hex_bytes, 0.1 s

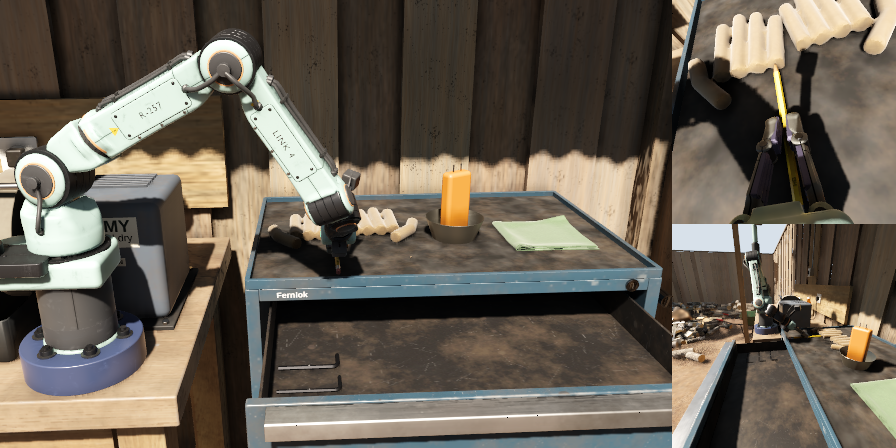R -3 385 977, -4 59 81, 100 0 5, 6. Camera 1371, 0 33 94, 100 1 0

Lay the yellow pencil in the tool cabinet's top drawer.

86E83275E7937FF84DFFF
